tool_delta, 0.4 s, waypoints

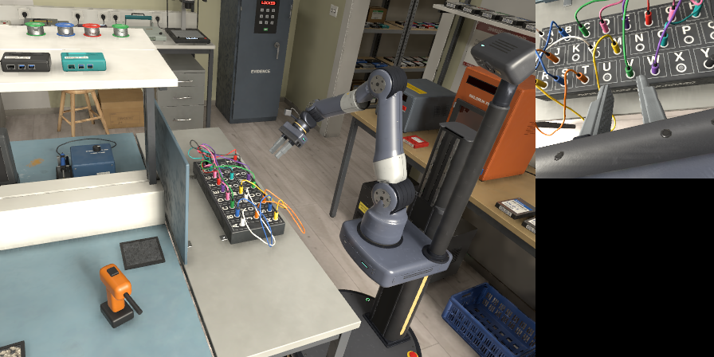R 115 733 1397, -63 68 -37, -53 -3 85, 29. Base. Camera 924, 6 52 85, 99 -12 0

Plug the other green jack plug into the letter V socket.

R506509473511468487500 B500500500
